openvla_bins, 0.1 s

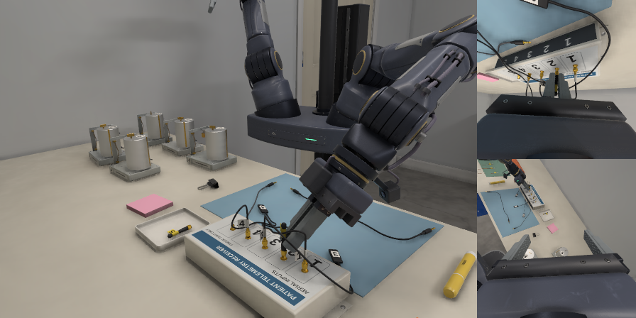R -131 -436 931, -9 82 -57, -92 -29 -28, 110. L 78 119 506, -60 78 14, 18 31 -94, 6. Camera 346, -4 -95 -32

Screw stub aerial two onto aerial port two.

128 128 128 128 128 128 255 128 127 127 128 128 128 49
